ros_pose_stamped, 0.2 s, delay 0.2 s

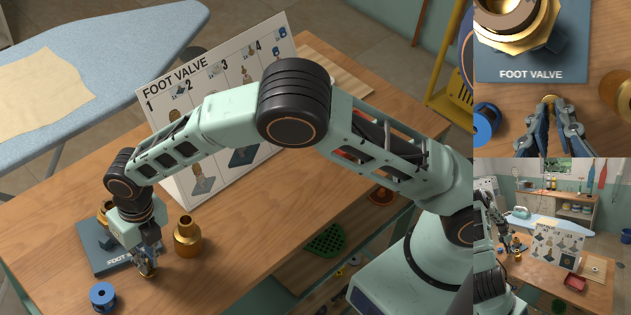R 424 384 44, 1 0 -100, 7 -100 0, 11. Base. Camera -191 638 1097, 52 -41 -75, -61 -79 1
pose: {position: {x: 0.4244, y: 0.3840, z: 0.0442}, orientation: {x: 0.999, y: 0.035, z: 0.003, w: 0.001}}
gripper: {position: 0.0110}
base: {forward: 0.0000, left: 0.0000, turn_left: 0.000}

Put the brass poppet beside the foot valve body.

pose: {position: {x: 0.4244, y: 0.3840, z: 0.0422}, orientation: {x: 0.999, y: 0.035, z: 0.003, w: 0.002}}
gripper: {position: 0.0302}
